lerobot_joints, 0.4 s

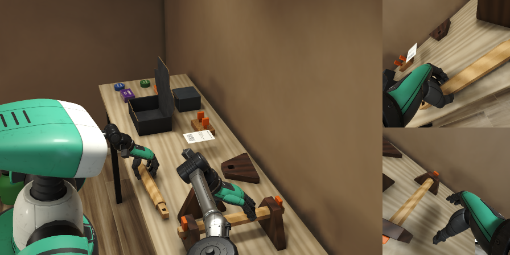R joints 113 25 -95 109 -114 84 -94, 492 20 203, 0 -1 -100, 100 0 0, 96, tips 15 -12 123, 21 106 124, 4 106 125, -13 107 122, -28 104 102. L joints -44 53 49 115 68 -54 -2, 368 507 26, 0 0 -100, -100 -4 0, 32, tips 15 -22 124, 21 -69 125, 4 -70 125, -13 -69 122, -28 -68 109. Torso joints 225. Base. Camera 111 -814 1022, 27 82 -51, 95 -31 0
{"right_j1.pos": 113.2, "right_j2.pos": 24.7, "right_j3.pos": -95.0, "right_j4.pos": 109.2, "right_j5.pos": -114.0, "right_j6.pos": 83.9, "right_j7.pos": -93.6, "right_grip.pos": 100, "right_thumb_x.pos": 14.9, "right_thumb_y.pos": -12.0, "right_thumb_z.pos": 123.1, "right_index_x.pos": 21.1, "right_index_y.pos": 105.7, "right_index_z.pos": 124.2, "right_middle_x.pos": 3.9, "right_middle_y.pos": 106.3, "right_middle_z.pos": 125.3, "right_ring_x.pos": -12.6, "right_ring_y.pos": 106.7, "right_ring_z.pos": 121.6, "right_little_x.pos": -28.2, "right_little_y.pos": 104.4, "right_little_z.pos": 102.2, "left_j1.pos": -44.0, "left_j2.pos": 52.8, "left_j3.pos": 48.8, "left_j4.pos": 115.1, "left_j5.pos": 68.0, "left_j6.pos": -53.9, "left_j7.pos": -2.4, "left_grip.pos": 34, "left_thumb_x.pos": 15.3, "left_thumb_y.pos": -22.4, "left_thumb_z.pos": 124.1, "left_index_x.pos": 20.6, "left_index_y.pos": -69.5, "left_index_z.pos": 124.9, "left_middle_x.pos": 4.1, "left_middle_y.pos": -69.8, "left_middle_z.pos": 125.2, "left_ring_x.pos": -12.8, "left_ring_y.pos": -69.3, "left_ring_z.pos": 122.3, "left_little_x.pos": -27.9, "left_little_y.pos": -67.7, "left_little_z.pos": 109.2, "t1.pos": 224.5, "forward.pos": 0.0, "left.pos": 0.0, "turn_left.pos": 0.0}

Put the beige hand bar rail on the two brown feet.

{"right_j1.pos": 113.3, "right_j2.pos": 24.8, "right_j3.pos": -94.9, "right_j4.pos": 109.3, "right_j5.pos": -114.0, "right_j6.pos": 84.0, "right_j7.pos": -93.6, "right_grip.pos": 100, "right_thumb_x.pos": 14.9, "right_thumb_y.pos": -12.0, "right_thumb_z.pos": 123.1, "right_index_x.pos": 21.1, "right_index_y.pos": 105.6, "right_index_z.pos": 124.3, "right_middle_x.pos": 3.9, "right_middle_y.pos": 106.3, "right_middle_z.pos": 125.3, "right_ring_x.pos": -12.6, "right_ring_y.pos": 106.7, "right_ring_z.pos": 121.6, "right_little_x.pos": -28.2, "right_little_y.pos": 104.3, "right_little_z.pos": 102.2, "left_j1.pos": -45.1, "left_j2.pos": 53.4, "left_j3.pos": 53.0, "left_j4.pos": 116.9, "left_j5.pos": 69.6, "left_j6.pos": -57.0, "left_j7.pos": -1.4, "left_grip.pos": 18, "left_thumb_x.pos": 18.2, "left_thumb_y.pos": -53.5, "left_thumb_z.pos": 114.3, "left_index_x.pos": 20.1, "left_index_y.pos": -53.2, "left_index_z.pos": 120.9, "left_middle_x.pos": 4.7, "left_middle_y.pos": -60.7, "left_middle_z.pos": 122.2, "left_ring_x.pos": -11.8, "left_ring_y.pos": -63.3, "left_ring_z.pos": 120.3, "left_little_x.pos": -27.9, "left_little_y.pos": -65.7, "left_little_z.pos": 109.2, "t1.pos": 224.4, "forward.pos": 0.1, "left.pos": -0.1, "turn_left.pos": 0.0}
